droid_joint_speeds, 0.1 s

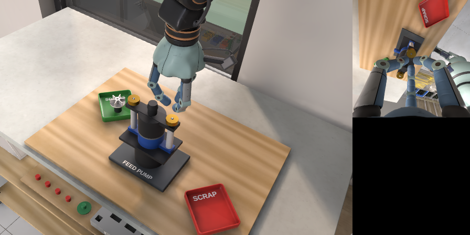R joints 28 14 86 6 70 164, 437 -222 247, 1 0 -100, -97 24 -1, 12, tips 0 -15 146, 12 7 145, -12 7 145. Torso joints 166. Camera -19 -392 689, 67 24 -71, 41 -91 9

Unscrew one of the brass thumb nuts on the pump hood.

[-0.05, 0.05, 0.23, -0.04, -0.32, 0.04, 0.87, 0.000, 0.000, 0.000, 0.000, 0.000, 0.000, 0.000, 0.000, 0.000, 0.000]
